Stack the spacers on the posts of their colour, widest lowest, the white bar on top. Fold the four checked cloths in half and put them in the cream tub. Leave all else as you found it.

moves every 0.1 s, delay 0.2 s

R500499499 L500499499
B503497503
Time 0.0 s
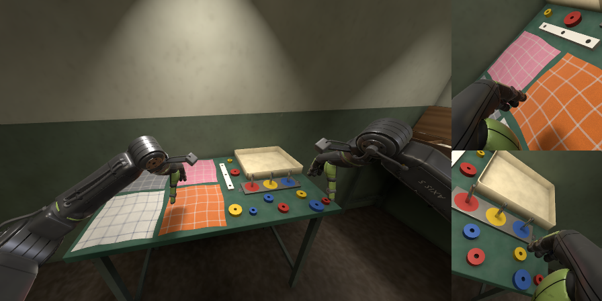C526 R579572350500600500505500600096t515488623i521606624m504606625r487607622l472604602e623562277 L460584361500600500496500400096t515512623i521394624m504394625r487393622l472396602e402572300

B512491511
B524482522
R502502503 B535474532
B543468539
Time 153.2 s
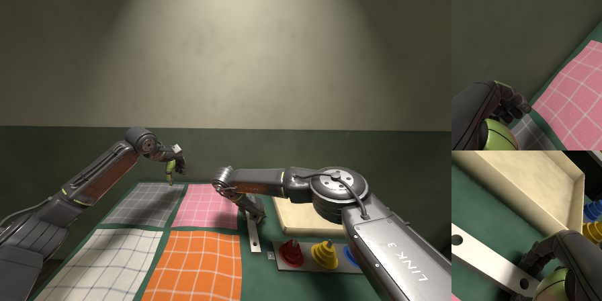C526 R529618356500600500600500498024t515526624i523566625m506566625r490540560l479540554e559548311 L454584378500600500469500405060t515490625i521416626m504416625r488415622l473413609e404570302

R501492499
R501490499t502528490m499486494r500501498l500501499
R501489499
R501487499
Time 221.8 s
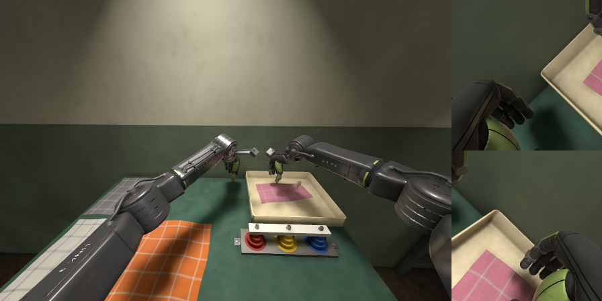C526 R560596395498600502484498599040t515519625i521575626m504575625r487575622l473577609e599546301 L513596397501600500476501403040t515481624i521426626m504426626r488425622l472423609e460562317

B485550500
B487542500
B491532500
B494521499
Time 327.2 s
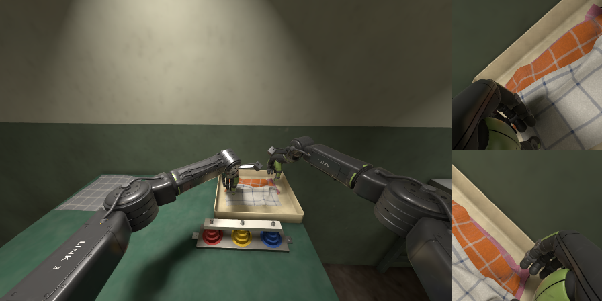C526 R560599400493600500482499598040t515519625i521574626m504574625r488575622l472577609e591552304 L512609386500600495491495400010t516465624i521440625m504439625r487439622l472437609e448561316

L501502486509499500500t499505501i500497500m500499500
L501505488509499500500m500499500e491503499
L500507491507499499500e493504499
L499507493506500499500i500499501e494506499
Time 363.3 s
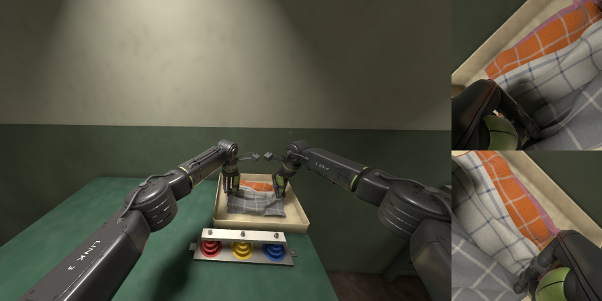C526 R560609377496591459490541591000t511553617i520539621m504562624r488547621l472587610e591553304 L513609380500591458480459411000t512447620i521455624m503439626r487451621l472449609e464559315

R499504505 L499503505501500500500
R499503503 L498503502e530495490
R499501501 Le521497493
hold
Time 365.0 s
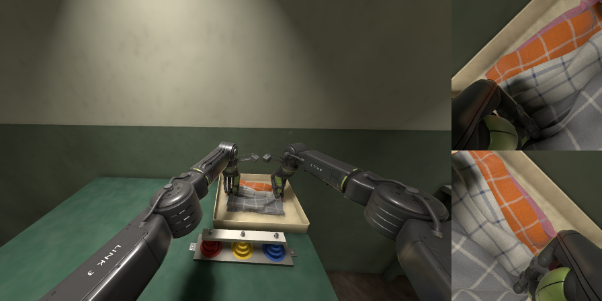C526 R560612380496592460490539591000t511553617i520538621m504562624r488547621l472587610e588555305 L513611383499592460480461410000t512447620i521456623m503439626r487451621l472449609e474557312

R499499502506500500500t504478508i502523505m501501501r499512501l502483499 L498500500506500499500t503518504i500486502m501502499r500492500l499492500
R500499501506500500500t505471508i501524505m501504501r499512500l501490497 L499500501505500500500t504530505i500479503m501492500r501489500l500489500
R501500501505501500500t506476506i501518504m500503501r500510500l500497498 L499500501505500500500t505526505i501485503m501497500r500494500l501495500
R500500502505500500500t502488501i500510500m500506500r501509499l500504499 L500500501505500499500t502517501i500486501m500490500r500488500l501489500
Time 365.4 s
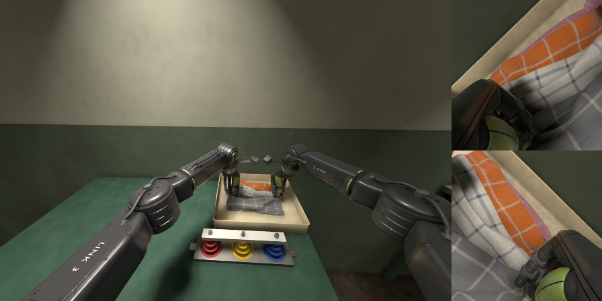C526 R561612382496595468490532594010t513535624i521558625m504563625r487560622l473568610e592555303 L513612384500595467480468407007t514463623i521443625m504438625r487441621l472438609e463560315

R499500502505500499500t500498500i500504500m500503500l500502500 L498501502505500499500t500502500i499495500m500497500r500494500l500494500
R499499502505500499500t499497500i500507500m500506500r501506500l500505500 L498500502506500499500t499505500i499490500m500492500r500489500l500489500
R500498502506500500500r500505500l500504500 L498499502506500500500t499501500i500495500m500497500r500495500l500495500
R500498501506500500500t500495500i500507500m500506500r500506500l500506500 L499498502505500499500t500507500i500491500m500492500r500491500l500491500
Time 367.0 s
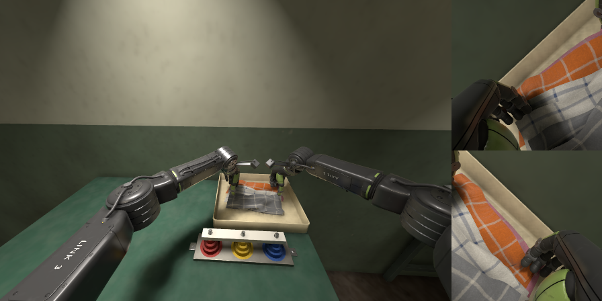C526 R561606388498600493491507599047t515516625i521578626m504578625r488579621l472581609e600551299 L513607391502600493479494402056t515489625i521418626m504418625r487417622l472415610e451559316

R499481498503500500500 L499481498503500500500
R499483498503500499500 L498483498502500500500
R498484499 L498484499502500500500
R499487499502500500500 L499487499502500500500
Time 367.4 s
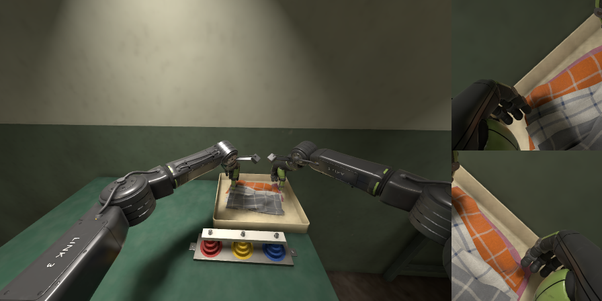C526 R561598388498600498491502600047t515516625i521578626m504578625r488579621l472581609e601548297 L513599391502600498479498402056t515489625i521418626m504418625r487417622l472415610e449556317

R499489499 L499490499
L500494498501500500500
R499497499
L499499499
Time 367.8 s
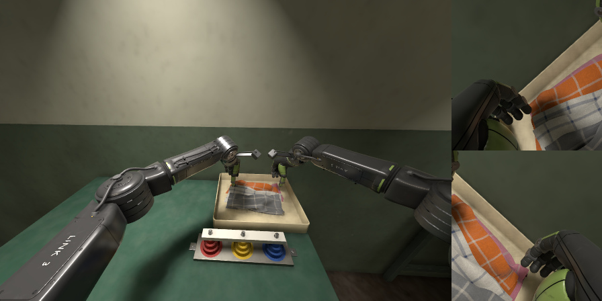C526 R561595388498600500491500600047t515516625i521578626m504578625r488579621l472581609e602546297 L513595391502600500479500402056t515489625i521418626m504418625r487417622l472415610e448554317

hold
hold
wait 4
R499497492501500500500t500495500i500504500m500504500r500504500l500504500 L499497492
R499495484502500500500 L498496485501500499500
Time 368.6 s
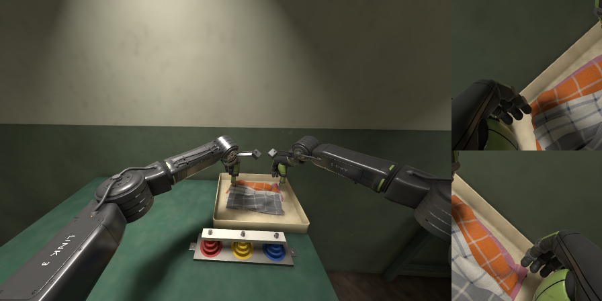C526 R561595388498600499491500600047t515516625i521578626m504578625r488579621l472581609e602546297 L513595391502600500479500402056t515489625i521418626m504418625r487417622l472415610e448554316

R499493478503501500500 L496493478503500499500e480496500
R499492473503501499500 L495493473503500500500e477495498
R499491470503500499500 L495492469503500500500e479495498
R499493468503500500500 L494493467502500500500e479497497
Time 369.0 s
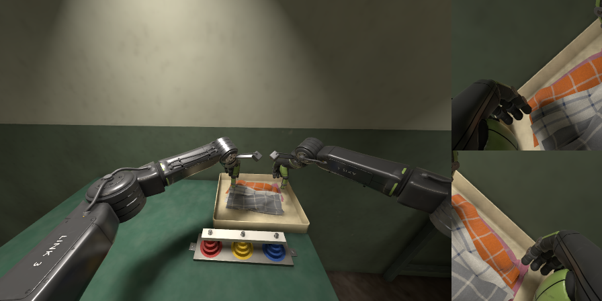C526 R561594381498600503492497600055t515511625i521581626m504582625r488583621l472585609e609545291 L512594384503600503480503402056t515489625i521418626m504418625r487417622l472415610e440553316

R499491467503500500500 L495491467502500500500e480495496
R499491467503500500500 L495491467503500500500
R499492469502500499500 L495492469503500500500
R499492472502500499500 L495492472502500500500
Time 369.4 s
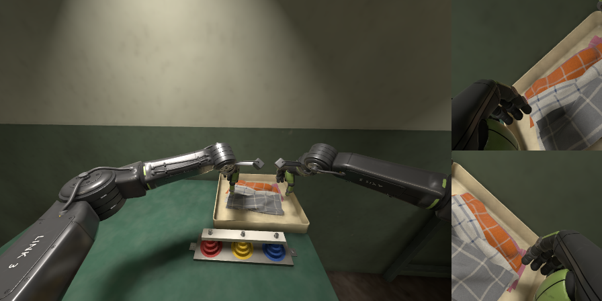C526 R561590368498600508492492599056t515511625i521582626m504582625r488583621l472585609e617544282 L510590371503600507480508402056t515489625i521418626m504418625r487417622l472415610e431550315

R499494477502500500500 L496493477501500500500
R499495483 L497495483501501500500
R499497490 L498497490
L499498496500500500500
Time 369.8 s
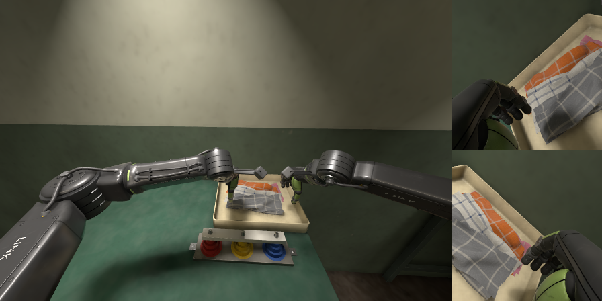C526 R561588357499599512492488599056t515511625i521582626m504582625r488583621l472585609e622544277 L509588360503599511480511403056t515489625i521418626m504418625r487417622l472415610e427549314

hold
hold
R498504502t500507500i500494500m500494500r500494500l500495500 L500505502498500500500t500494500i500505500m500505500r500505500l501504500
R497510504499499500500t500505500i500498500m500499500l500493500 L500512505496500500500
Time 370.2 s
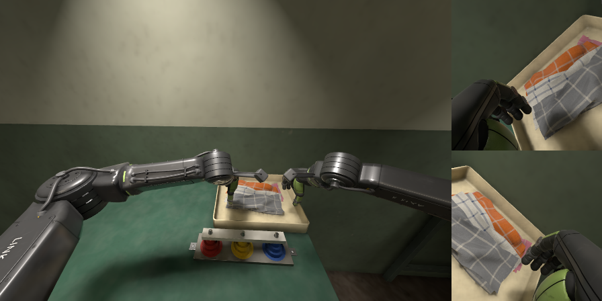C526 R561587356499599511492488599056t515511625i521582626m504582625r488583621l472585609e622544276 L509587359503599511479512403056t515489625i521418626m504418625r487417622l472415610e426549314

R496517506497499500500t501518497i499491499m500495499r500494500l500494500 L500519508493499501500i500505500m500505500r500505500
R495520508497500500500t500504500i500495500m500495500r500495500l500496500 L501523510492499501500t501491499i500504500l500503500e510507503
R494523510497500500500t500503500i500495500m500495500r500495500l500496500 L501525511492499501500t500500499i500501500m500501500
R494523510496500500500i500497500m500496500l500496500 L501526511491499500500t500501500
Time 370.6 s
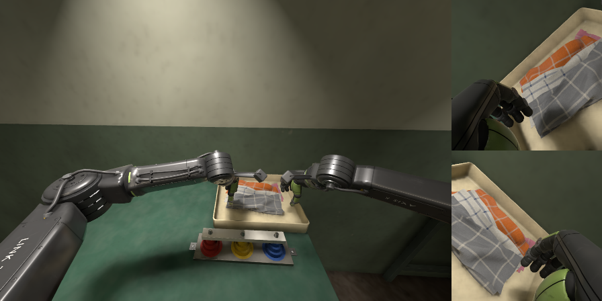C526 R560593358499600509491491599039t515522624i521575625m504578625r488576621l472578609e620546280 L509594361502600503480504402045t515483625i521423626m504423625r487423622l473419610e429552315

R494522509496500500500t500508498i500496499 L501526511491499500500
R495521508497499500500t502522495i500489498m500495499 L501523510492499501500
R496517507498499500500t500504499i500498500m500499500 L501519508494499501500
R497513505498500500500t500493502i500503501m500499501 L501515506495499500500
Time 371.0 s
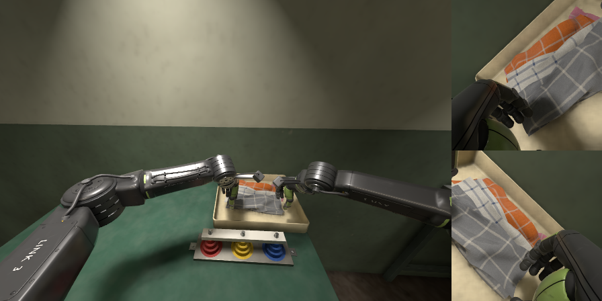C526 R558603362498600503491497600031t515526624i521570625m504573625r488572621l472574609e616549285 L510606366501599490481490402044t515483625i521424626m504424625r487423622l473421610e435558316

R497506502t499487503 L500507502
R498501500 L499501500
hold
hold
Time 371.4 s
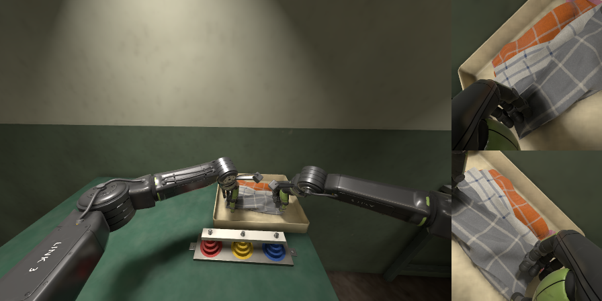C526 R557609364498600500490500600032t515524624i521571625m504572626r488572621l472574609e615551287 L511611368500599484482484403044t515483625i521424626m504424625r487423622l473421610e437560316

hold
hold
L498499500
R500498499
hold
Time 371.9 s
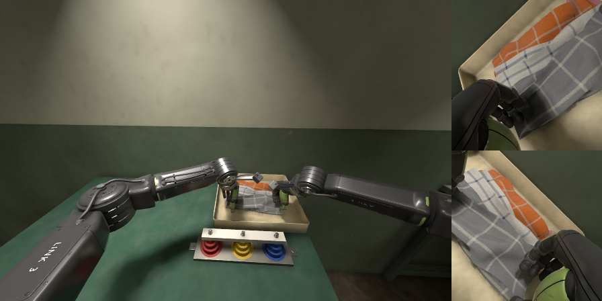C526 R557609364498600500490500600033t515523625i521571625m504571626r488572621l472574609e615551287 L510611368500599484482484403044t515483625i521424626m504424625r487423622l473421610e437560316

hold
R499499499
hold
L499500500
L499502500
L500504499
L500504499
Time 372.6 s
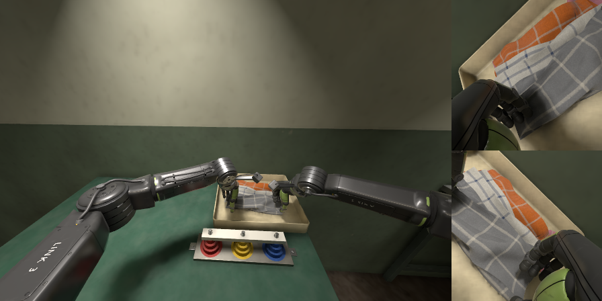C526 R557609364498600500490500600033t515523625i521571625m504571626r488572621l472574609e615551287 L510611369500599484482484403044t515483625i521424626m504424625r487423622l473421610e437561316

L499504500
L499504500
L499503499
L499501499
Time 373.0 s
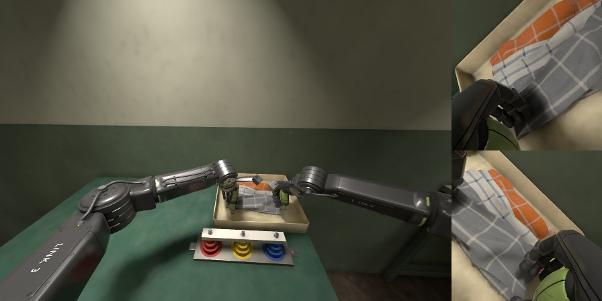C526 R557609364498600500490500600033t515523625i521571625m504571626r488572621l472574609e615551286 L510614369500599484482484403044t515483625i521424626m504424625r487423622l473421610e437562316

L499500499
L499500499
L499500498
L499500496
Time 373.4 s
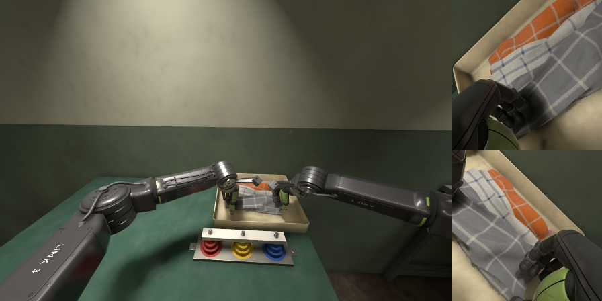C526 R557609364498600500490500600033t515523625i521571625m504571626r488572621l472574609e615551287 L510615369500599484482484403044t515483625i521424626m504424625r487423622l473421610e437562316

L498500495
L498500494
L498500493
L498499493
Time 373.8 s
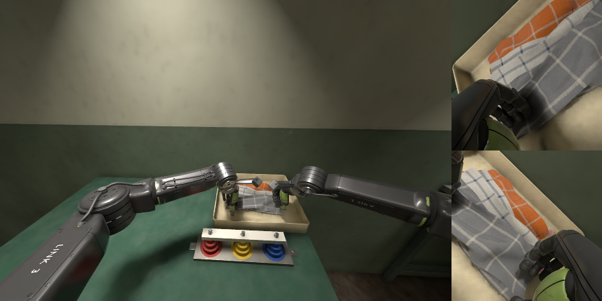C526 R557609364498600500490500600033t515523625i521571625m504571626r488572621l472574609e615551287 L510615367500599484482485403044t515483625i521423626m504424625r487423622l473421610e436562316

L498499492i500501499
L498499492
L498499493
L499499493
